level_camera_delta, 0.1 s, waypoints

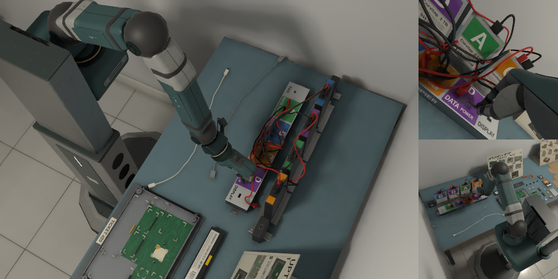R 8 1361 543, 2 99 -10, 86 -7 -50, 0, tips 16 36 126, 16 53 126, 6 45 63. Base. Camera 1431, -7 89 45, 100 7 0

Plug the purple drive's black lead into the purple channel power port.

R504502503501501499501t502518494i502485495m500500500 B500500500
